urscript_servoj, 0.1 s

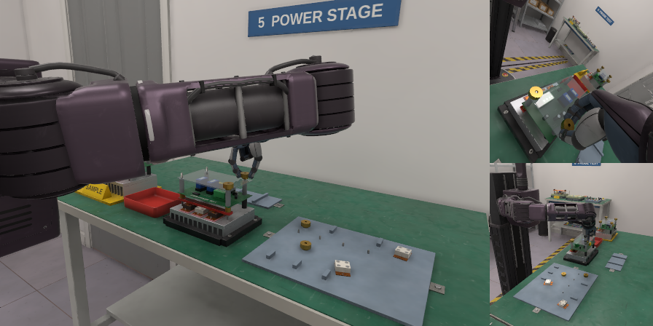R joints 98 34 -99 75 132 -74 -71, 521 -78 126, 0 0 -100, -26 97 0, 15, tips 14 26 104, 20 53 105, 5 54 105, -9 35 48, -18 35 43. Torso joints 565. Base. Camera -59 -476 324, 80 55 -24, 57 -82 2
servoj([1.7154, 0.6008, -1.7249, 1.3077, 2.3108, -1.2844, -1.2432])
rq_move(209)
set_thumb([0.014, 0.026, 0.104])
set_index([0.020, 0.053, 0.105])
set_middle([0.005, 0.054, 0.105])
set_ring([-0.009, 0.035, 0.048])
set_little([-0.018, 0.035, 0.043])
set_torso([0.565])
set_base([0.000, 0.000, 0.0000])

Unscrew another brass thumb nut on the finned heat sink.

servoj([1.7562, 0.6719, -1.7771, 1.4485, 2.2515, -1.0985, -1.0028])
rq_move(191)
set_thumb([0.014, 0.023, 0.104])
set_index([0.020, 0.057, 0.105])
set_middle([0.005, 0.058, 0.105])
set_little([-0.017, 0.034, 0.043])
set_base([0.000, 0.000, -0.0001])
